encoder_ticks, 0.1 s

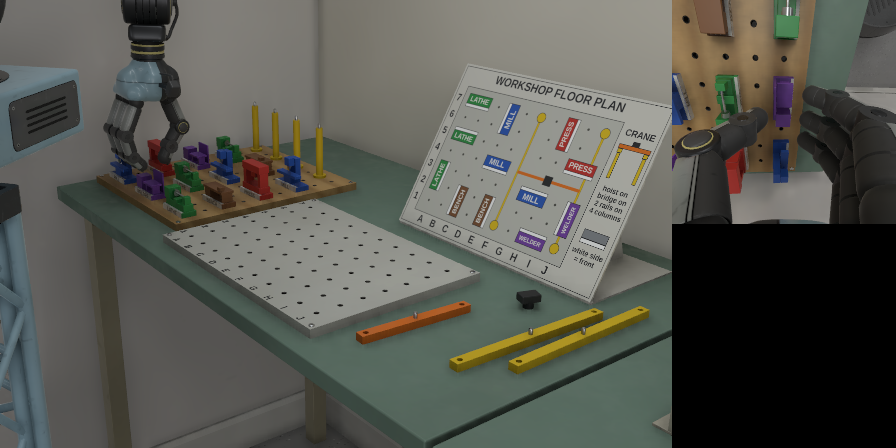R joints 13 46 20 114 -26 27 -117, 635 42 79, -5 4 -100, -79 61 6, 36, tips 0 -31 176, 30 28 178, 0 28 178, -30 28 178. Torso joints 609. Camera -813 -743 539, 90 26 -35, 28 -96 0
2196,2567,2272,3348,1753,2356,716,36,0,-31,176,30,28,178,0,28,178,-30,28,178,609

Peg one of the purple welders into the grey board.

2183,2592,2256,3343,1740,2332,727,31,0,-27,176,30,25,178,0,25,178,-30,25,178,609
